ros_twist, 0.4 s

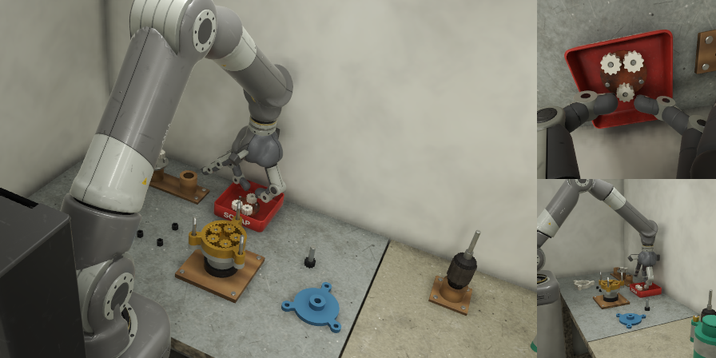R 616 -20 52, 0 3 -100, 24 97 3, 19, tips 0 -23 158, 30 122 159, 0 20 160, -30 124 157. Camera -376 -415 853, 77 28 -58, 41 -90 11

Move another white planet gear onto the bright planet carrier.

twist: {linear: {x: 0.000, y: 0.000, z: -0.006}, angular: {x: 0.00, y: 0.00, z: 0.00}}
gripper: {position: 0.019}
thumb: {thumb_x: 0.000, thumb_y: 0.000, thumb_z: 0.000}
index: {index_x: 0.000, index_y: 0.000, index_z: 0.000}
middle: {middle_x: 0.000, middle_y: 0.000, middle_z: 0.000}
ring: {ring_x: 0.000, ring_y: 0.000, ring_z: 0.000}
